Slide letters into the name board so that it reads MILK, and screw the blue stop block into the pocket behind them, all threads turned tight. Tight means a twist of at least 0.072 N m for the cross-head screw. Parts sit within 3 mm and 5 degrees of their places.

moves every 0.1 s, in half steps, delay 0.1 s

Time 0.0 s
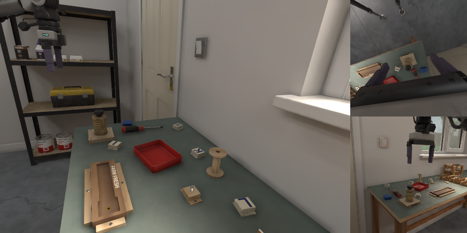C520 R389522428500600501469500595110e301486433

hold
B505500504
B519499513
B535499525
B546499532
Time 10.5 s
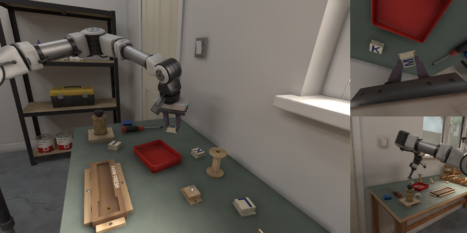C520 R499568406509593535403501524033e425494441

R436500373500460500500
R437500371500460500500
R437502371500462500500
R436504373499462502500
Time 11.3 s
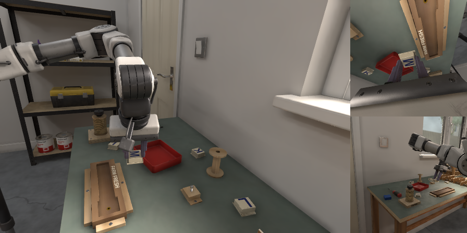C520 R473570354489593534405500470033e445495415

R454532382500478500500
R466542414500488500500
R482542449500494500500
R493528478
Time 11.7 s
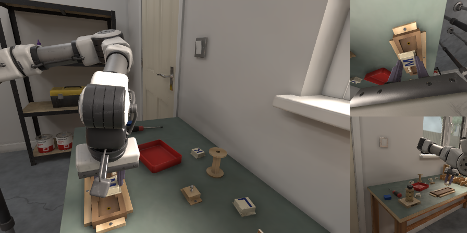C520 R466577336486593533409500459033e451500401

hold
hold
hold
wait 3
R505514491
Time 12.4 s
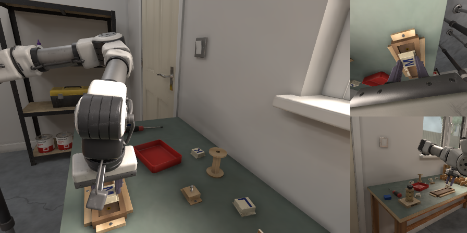C520 R466579335486593533409500459033e452501400

R507528483500498500500
R506534485
R502528496
R493516512
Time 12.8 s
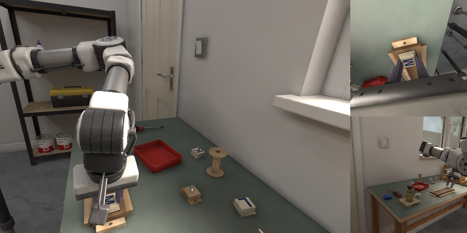C520 R467584333485593533409500458033e453504397

R488506527
R479500548
R471500564
R465500579
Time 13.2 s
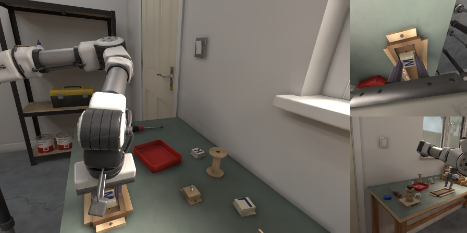C520 R463585341485593533409500459033e450503406

R459500589500500500500
R456498595
R458498591
R464498580
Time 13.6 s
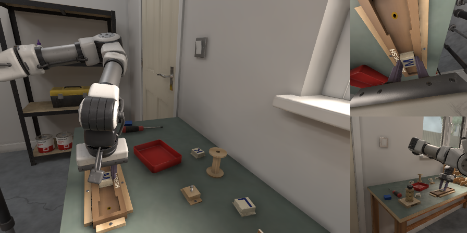C520 R454585360486594532409500459033e441499423

R470500565
R479500543
R489500526
R495500513
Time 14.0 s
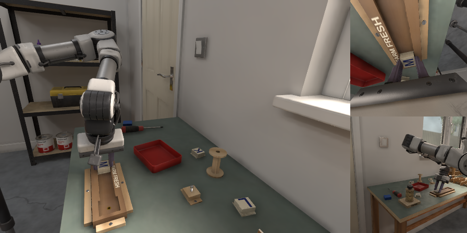C520 R449585370485593533409500458033e435497431

hold
R500500500
hold
R501500498500500500523
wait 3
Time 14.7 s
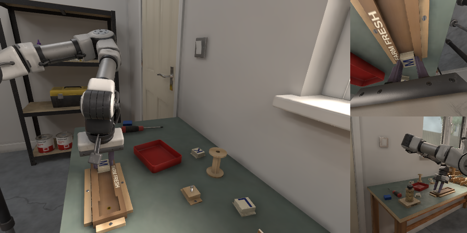C520 R449585371485593533409500459033e434497432

hold
hold
hold
hold
R498480504
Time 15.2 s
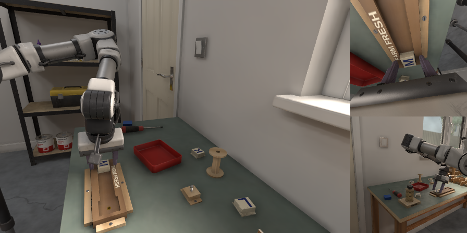C520 R449585371485593533409500459056e434497432

R497460510
R492458541
R485468576
R480480598498498499500
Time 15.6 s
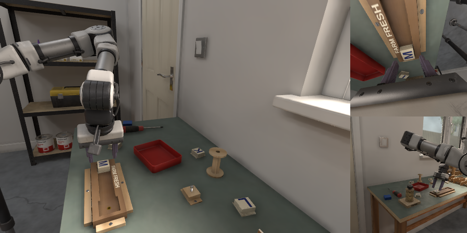C520 R448579376485593533409500459056e426491438

R480488598496494498500e404504578
R478498572491472495500e408540580
R476504544483448489500e409544569
R488508532478428482500
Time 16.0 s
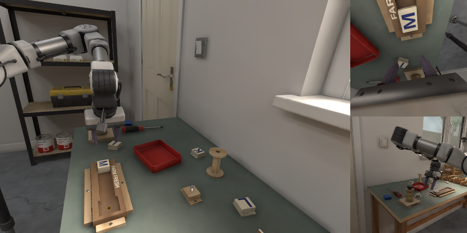C520 R444577393484595526415500447056e407495454

R503506533476416476500
R518504543479416471500
R526502550486426472500
R519504553492450482500
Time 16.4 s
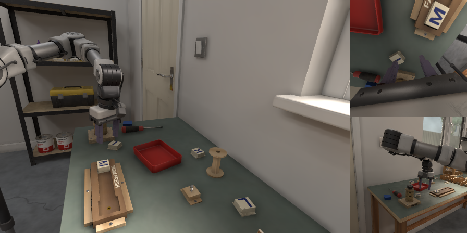C520 R445578401494600504457501410056e385499463

R509506548496476491500
R500506530498492495500
R499502511
hold
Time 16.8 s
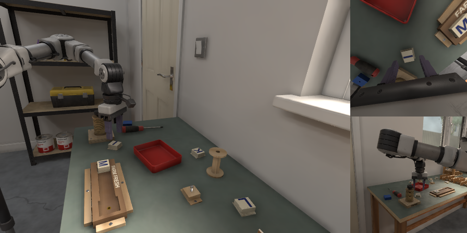C520 R447578409501600500474500403056e377501464

hold
hold
R497526501501500503500
R496548503
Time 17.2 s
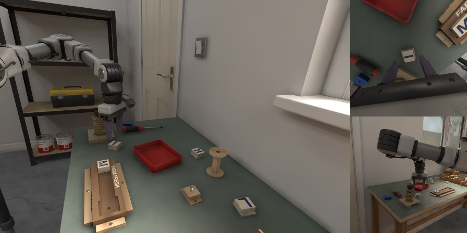C520 R447580409500600500474500404056e378501464

R497554501
R500540500
R500522500
hold
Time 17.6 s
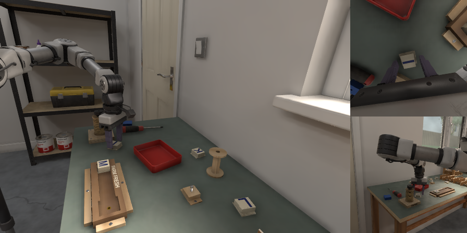C520 R446589409499600500474500404056e380506465

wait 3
R500500500500500500460
R500500500500500500460
R500500500500500500460
hold
R500500500500500500460
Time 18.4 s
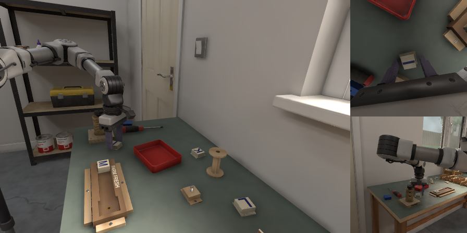C520 R446589409500600500474500404046e380506465

R500500500500500500461
hold
hold
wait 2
R500478500
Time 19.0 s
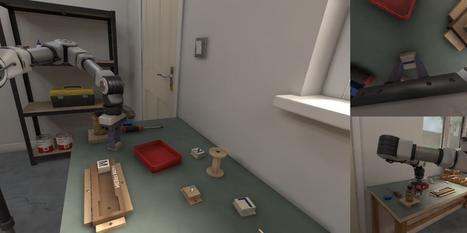C520 R446589409499600500474500404033e380506465

R500454496500502500500
R505430478500508500500
R513420455500516500500
R523432419500528500500e570476479
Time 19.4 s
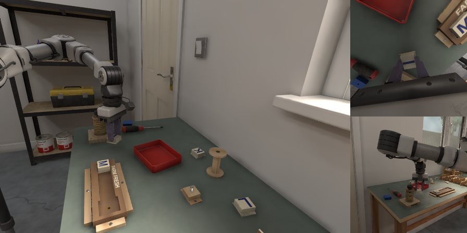C520 R447576405500600500468500405033e381499463

R531454387500540500500
R536478369499546502500
R537492366500548500500
R536500365500546500500
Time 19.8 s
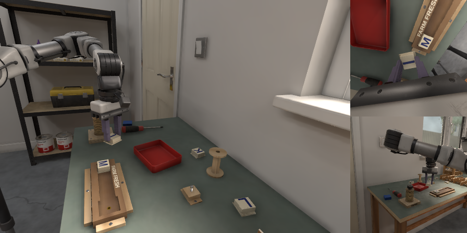C520 R454570380499600501441500419033e406497454

R536502365500546500500
R536506365498546499500
R537512368498546499500
R535520371498542499500
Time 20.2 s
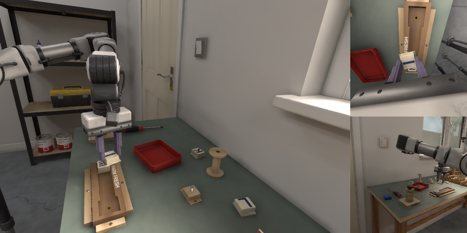C520 R461571352500600501418500443033e432499436

R533530379500536500500
R523540410500524500500
R514542448
R506528480498502499500
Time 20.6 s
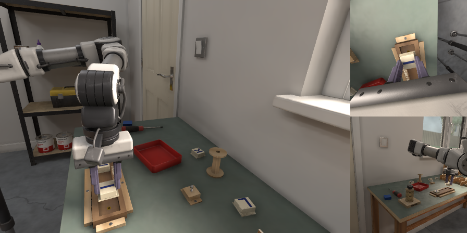C520 R466578333499600502409500459033e445504418

hold
hold
hold
hold
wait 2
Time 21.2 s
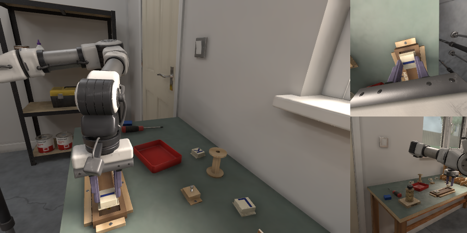C520 R466579332500600501409500459033e445505418

R502514505508504498500
R501528512514508494500
R502530510514508494500
R500524504
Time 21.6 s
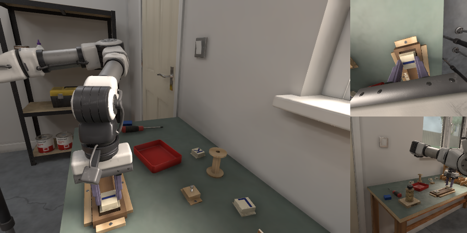C520 R467584334503600508407506462033e447504415

R501522503503502499500
R500528504
R495524513
R488520530
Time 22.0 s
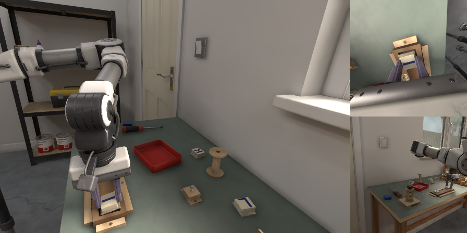C520 R466585334505599509407508464034e447504415

R477518556
R467516580
R456512601e450498578
R454512600e441498582
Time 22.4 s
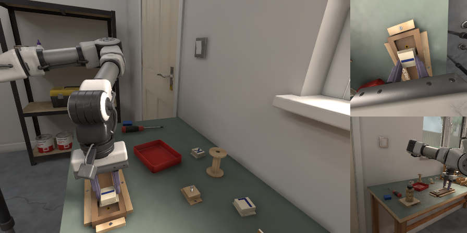C520 R461586347506600508407508464033e440503427

R456512590e441496573
R464512576
R474512554
R483512536503498504500
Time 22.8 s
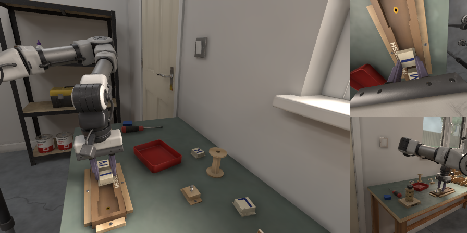C520 R455586361505600508407508464033e429502439

R489512521
hold
hold
hold
R498502504
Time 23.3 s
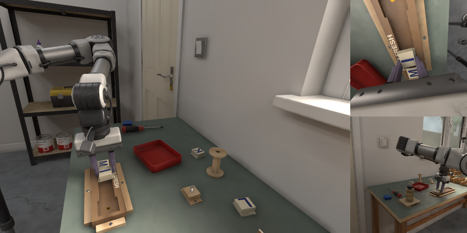C520 R454586362506600508407508463033e427501441

R500492500
R506490485502498505500
R512492468500498504500
R516496457499496506500
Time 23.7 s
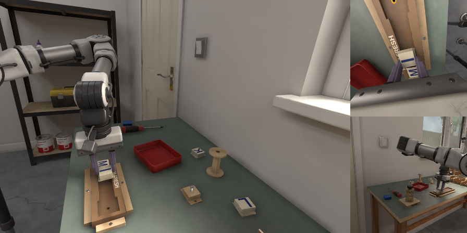C520 R455584360502600509408506462033e430501438

R519498451498496508500
R517500450498498508500
R516500454499498506500
R512504470
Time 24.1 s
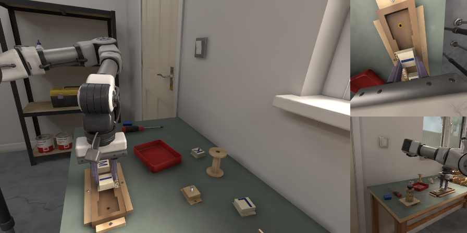C520 R459584350497600508408500460033e438503429

R506510485499498502500
R503508495
hold
R500502500
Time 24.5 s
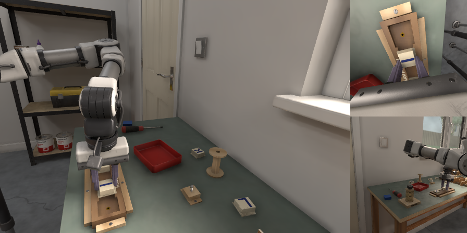C520 R460585348496600508409500459033e439504427

hold
hold
R500502500500500500515
hold
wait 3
